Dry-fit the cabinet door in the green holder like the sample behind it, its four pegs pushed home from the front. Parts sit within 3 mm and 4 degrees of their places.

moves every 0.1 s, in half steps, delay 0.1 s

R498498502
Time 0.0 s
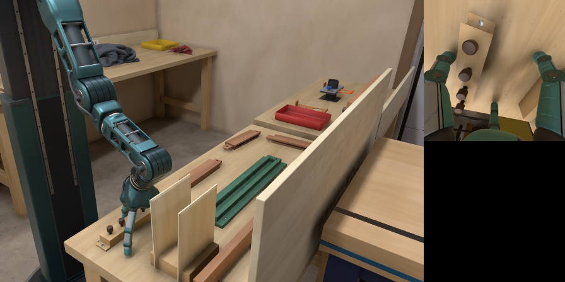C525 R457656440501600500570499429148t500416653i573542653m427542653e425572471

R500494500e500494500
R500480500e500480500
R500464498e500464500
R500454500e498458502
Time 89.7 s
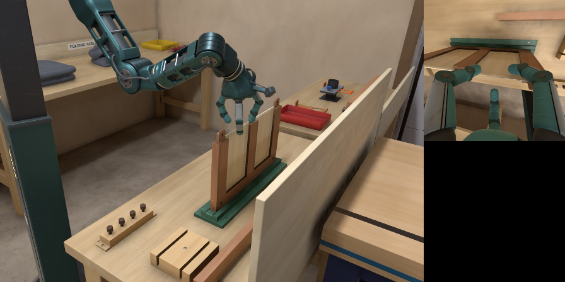C525 R523589476511597519410518460058t500463652i533519652m468519653e450563492

R516488391486504503500
R512498387480500503500
R504510390474500500500
R498518394470500496500
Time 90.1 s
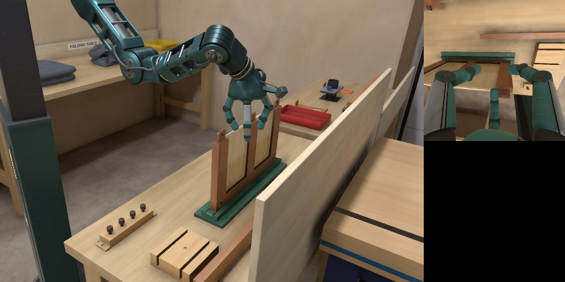C525 R525588453510599506409512460057t500464652i532518652m468518652e454553482

R491524401470500494500
R488524409476500492500
R489516427484498493500
R493510451492498495500
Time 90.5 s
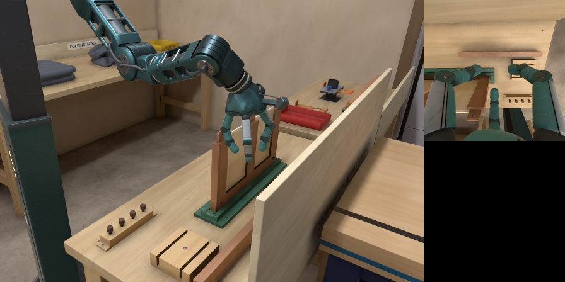C525 R523593433515598490410509458056t500464652i532518652m468518652e452550476

R496504476
R498502494498500500500
hold
hold
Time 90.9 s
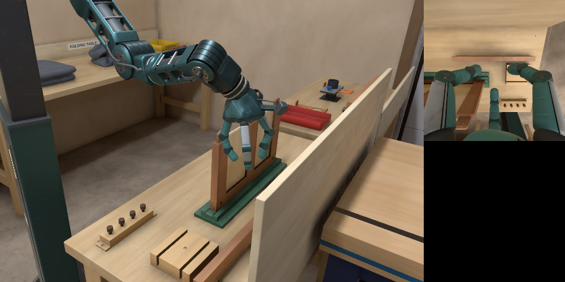C525 R523593430515598489410509457056t500464652i532518652m468518652e452549475

R500498500
R500500500
R500506500e500508500
R500516500e500518500
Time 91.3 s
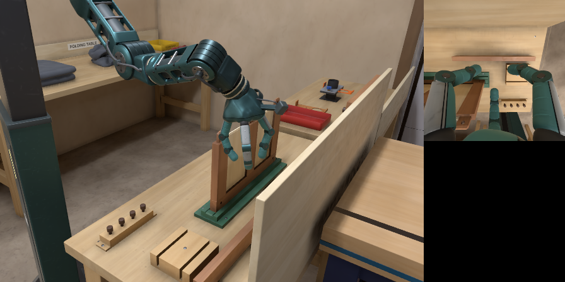C525 R523594430515598489410509457056t500464652i532518652m468518652e452550475

R500528500e500530500
R500538500e500540500
R500550500e498548502
R500558500e498550502
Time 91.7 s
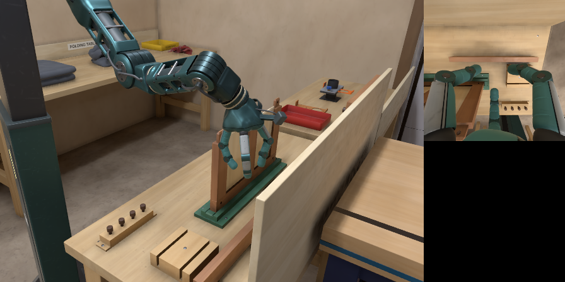C525 R523602430515598489410509457056t500464652i532518652m468518652e452558475

R500556500e498548502
R500548500e498546500
R500542500e500546500
R500546502e500548500
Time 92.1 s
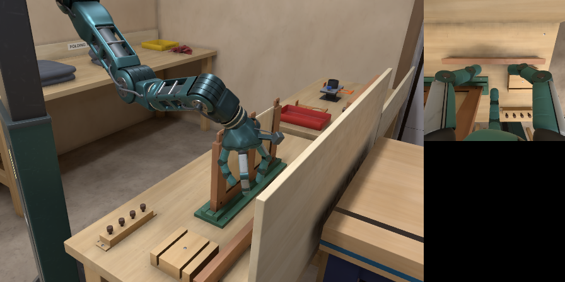C525 R523613430515598489410509457056t500464652i532518652m468518652e452567475

R500546500e500548500
R500548500e498548500
R500546500e500546500
R500548500e498546502
